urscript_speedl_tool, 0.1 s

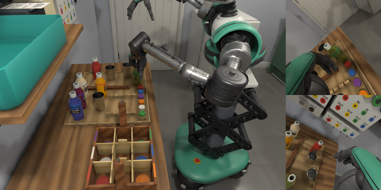R -10 270 1046, 0 100 0, -99 0 17, 96, tips 15 -12 123, 21 106 124, 4 106 125, -13 107 122, -28 104 102. L -13 455 805, -5 100 4, 5 5 -100, 50, tips 15 -14 124, 24 -80 125, 7 -80 125, -10 -40 66, -22 -40 59. Base. Camera 641, 0 58 81, 100 0 0

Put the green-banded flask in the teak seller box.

speedl(in_tool([0.000, 0.000, 0.000, 0.00, 0.00, 0.00]), a=5) # right
rq_move(0) # right
set_thumb([0.000, 0.000, 0.000]) # right
set_index([0.000, 0.000, 0.000]) # right
set_middle([0.000, 0.000, 0.000]) # right
set_ring([0.000, 0.000, 0.000]) # right
set_little([0.000, 0.000, 0.000]) # right
speedl(in_tool([-0.006, -0.239, -0.007, -0.08, 0.11, 0.04]), a=5) # left
rq_move(103) # left
set_thumb([0.000, 0.000, 0.000]) # left
set_index([0.000, -0.012, 0.000]) # left
set_middle([0.000, -0.013, 0.000]) # left
set_ring([0.000, 0.000, 0.000]) # left
set_little([0.000, 0.000, 0.000]) # left
set_base([0.000, 0.000, 0.00])
